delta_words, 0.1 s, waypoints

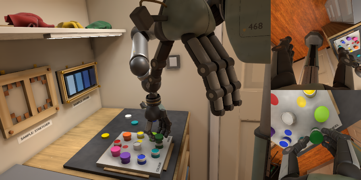R 58 404 714, 6 100 5, 79 -7 61, 38, tips 0 -27 145, 23 24 146, 0 28 147, -23 24 146. L 73 92 302, 0 100 0, -60 0 80, 126, tips 0 76 145, 23 -74 147, 0 -74 147, -23 -74 147. Base. Camera 1357, -3 27 96, 100 9 0

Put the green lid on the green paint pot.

R left 4 down 13 near 3 tipaway 5 tipright 4 close 15t500502500i500500500m500495500r500500500 L left 1 down 1 B500500500
